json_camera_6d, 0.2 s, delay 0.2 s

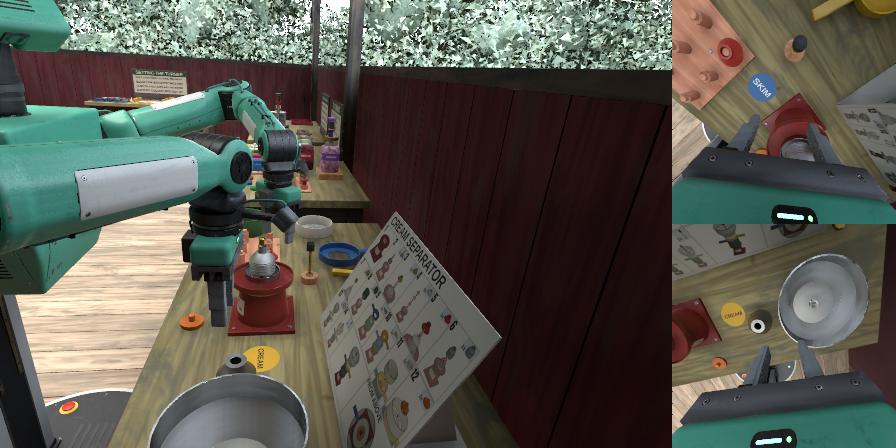R -161 119 565, -5 93 36, 7 36 -93, 41. L -140 22 949, -6 93 37, 75 29 -60, 70. Base. Camera 537, 6 -93 -37
{"right": {"position": [-0.161, 0.119, 0.565], "rotation": [0.996, 0.027, 0.080, 0.065, 0.360, -0.931], "gripper": 0.041}, "left": {"position": [-0.140, 0.022, 0.949], "rotation": [0.657, -0.237, 0.715, 0.751, 0.285, -0.596], "gripper": 0.070}, "base": [0.000, 0.000, 0.000]}

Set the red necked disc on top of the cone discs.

{"right": {"position": [-0.161, 0.119, 0.565], "rotation": [0.996, 0.026, 0.080, 0.065, 0.359, -0.931], "gripper": 0.041}, "left": {"position": [-0.160, 0.031, 1.054], "rotation": [0.657, -0.241, 0.714, 0.751, 0.286, -0.595], "gripper": 0.070}, "base": [0.000, 0.000, 0.000]}
